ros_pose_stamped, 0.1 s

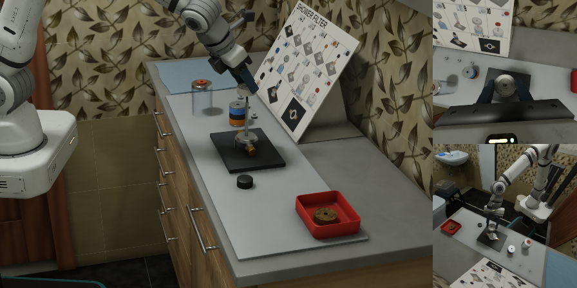R 657 -1 1052, 44 29 -85, 56 -83 1, 45. Base. Camera 705 -1374 1604, -8 88 -46, 100 9 0
pose: {position: {x: 0.6566, y: -0.0006, z: 1.0525}, orientation: {x: -0.919, y: -0.282, z: -0.266, w: 0.078}}
gripper: {position: 0.0454}
base: {forward: 0.0000, left: 0.0000, turn_left: 0.000}

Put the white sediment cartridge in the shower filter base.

pose: {position: {x: 0.6567, y: -0.0006, z: 1.0482}, orientation: {x: -0.919, y: -0.282, z: -0.266, w: 0.078}}
gripper: {position: 0.0354}
base: {forward: 0.0001, left: 0.0000, turn_left: 0.000}
